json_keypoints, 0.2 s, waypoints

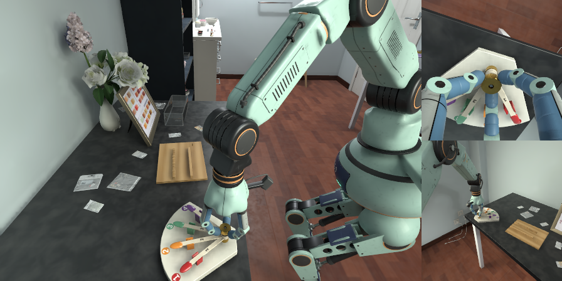R 387 397 795, 0 -1 -100, 2 100 -1, 21, tips 0 -19 147, 16 9 146, -16 9 146. Base. Camera 348 760 1256, 17 -83 -53, -98 -21 1
{"arm": {"points": [386.9, 397.9, 914.7, 386.2, 376.5, 794.8, 386.9, 417.3, 794.5], "thumb": [0.0, -19.1, 146.7], "index": [16.2, 8.7, 146.3], "middle": [-15.5, 8.7, 146.3]}, "base": [0.0, 0.0, 0.000]}

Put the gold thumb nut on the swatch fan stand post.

{"arm": {"points": [386.4, 398.4, 912.6, 379.9, 386.0, 792.7, 391.6, 409.3, 792.5], "thumb": [0.0, -8.1, 142.0], "index": [4.7, 1.7, 140.4], "middle": [-4.3, 1.5, 140.7]}, "base": [-0.3, 0.0, 0.000]}
